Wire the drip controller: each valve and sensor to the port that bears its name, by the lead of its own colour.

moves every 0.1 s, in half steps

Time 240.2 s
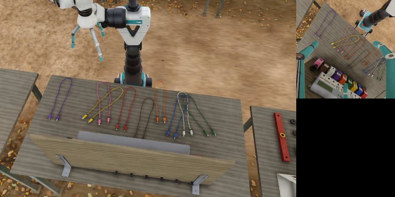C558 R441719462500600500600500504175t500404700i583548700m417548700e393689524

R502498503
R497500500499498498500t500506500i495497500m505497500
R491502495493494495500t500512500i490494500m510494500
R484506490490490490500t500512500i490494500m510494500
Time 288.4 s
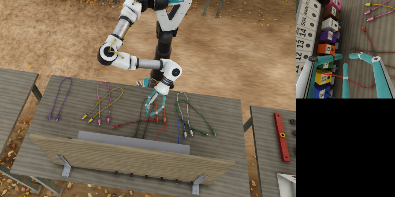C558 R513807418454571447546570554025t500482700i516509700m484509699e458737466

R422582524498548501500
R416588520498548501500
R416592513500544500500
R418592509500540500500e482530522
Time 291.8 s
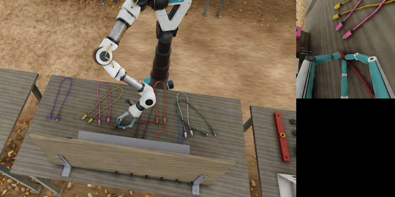C558 R469854418436571471565571529012t500477699i508499697m493499697e449754478

Rt500501500i482498493m519499493
hold
hold
R506482513e493488498
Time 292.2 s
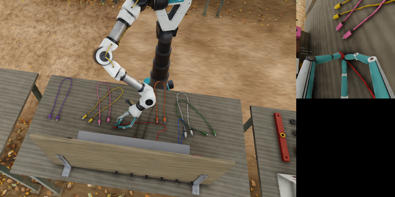C558 R469854418436571471565571529012t500478699i508499697m493499697e449754478

R510466528
R521446542498498501500
R535434551498496501500
R559426552500492500500
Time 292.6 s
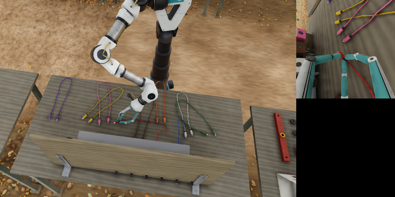C558 R473845424436571469564571530012t500478699i508499697m493499697e446751479

R587426549501488502500
R611438537501482502500
R625452523501480502500e560506466
R633466510500476500500e574508462
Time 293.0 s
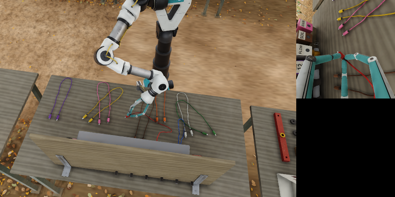C558 R491836429440571463561571537012t500478699i508499697m493499697e451751475

R635476500498474501500
R636484494498472501500
R638488490500470500500
R637488489500470500500
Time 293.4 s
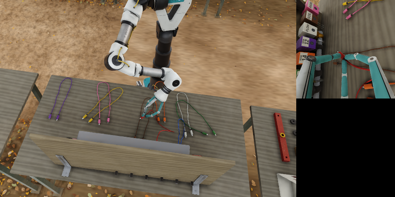C558 R515833427446570454553571546012t500478699i508499697m493500697e466753469

R638490490500468500500
R636490492500466500500e588498476
R636490492500466500500e587492477
R635488490500466500500
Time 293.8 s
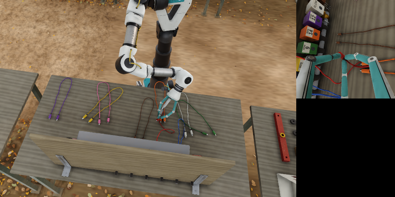C558 R538832424456570444543571555012t500478699i508499697m493500697e482753465

R635488490499466498500
R634488489499466498500
R634488486499466498500
R633490479500466500500
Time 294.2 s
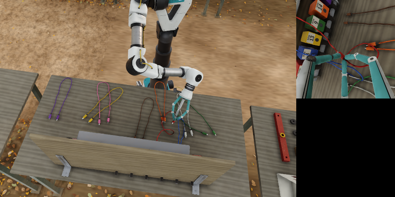C558 R562830421468570437532571563012t500478699i508499697m493500697e497752463

R630490468500468500500
R619492447500468500500
R604494425500470500500e560474496
R578498402499472498500e542472495
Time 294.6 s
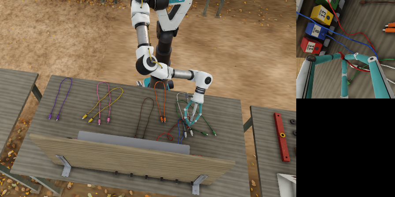C558 R582830411479570432520571568012t500478699i508499697m493500697e510750462

R556500384499474498500
R529502375499476498500
R509502373499478498500
R497502383499482498500
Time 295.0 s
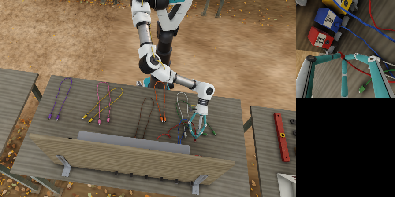C558 R588830389488570430511571569012t500478699i508499697m493500697e514746462

R491502398
R491502421500494500500
R494502444
R497500467
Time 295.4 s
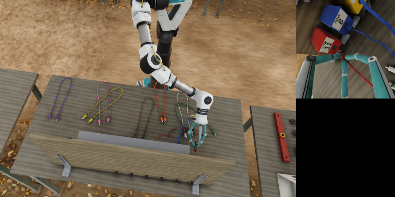C558 R587831375491570430508571570012t500478699i508499697m493500697e516746462

hold
hold
hold
hold
R499498496
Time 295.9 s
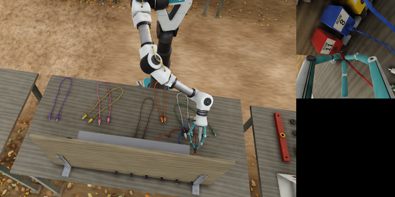C558 R586831374491570429508571570012t500478699i508499697m493500697e516746462

R497500487
R495500481500498500500
R497498480
R498496481
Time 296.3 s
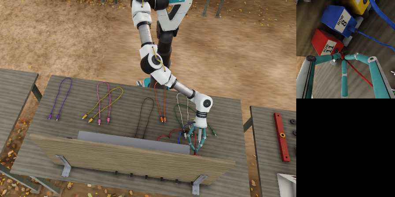C558 R585832371491570429508571570012t500478699i508499697m493500697e517746462

R498494481
R496492482
R495490481
R493488478
